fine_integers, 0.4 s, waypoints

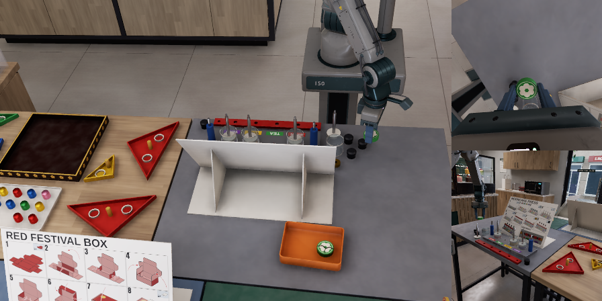R 479 103 108, -1 0 -100, 96 -27 -1, 44. Base. Camera 1677 3 1202, -69 -20 -69, -19 98 -10
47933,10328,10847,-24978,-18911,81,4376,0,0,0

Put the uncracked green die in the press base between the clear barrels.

47850,9924,13560,-24904,-19022,66,3386,0,0,0
